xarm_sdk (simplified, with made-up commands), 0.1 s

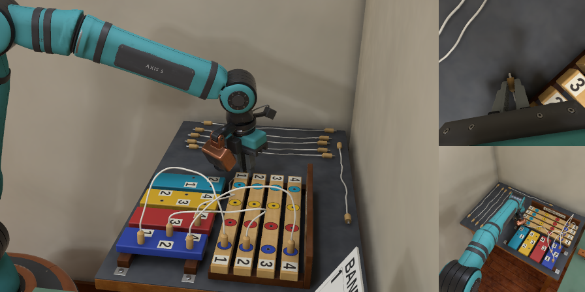R 695 -313 17, 17 5 -98, 28 -96 0, 13. Base. Camera 45 -1278 642, 46 78 -43, 86 -51 0
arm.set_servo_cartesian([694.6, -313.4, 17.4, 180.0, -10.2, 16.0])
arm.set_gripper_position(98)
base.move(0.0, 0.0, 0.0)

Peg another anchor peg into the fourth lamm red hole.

arm.set_servo_cartesian([694.6, -313.8, 22.3, 180.0, -10.2, 16.0])
arm.set_gripper_position(0)
base.move(0.1, 0.0, 0.0)
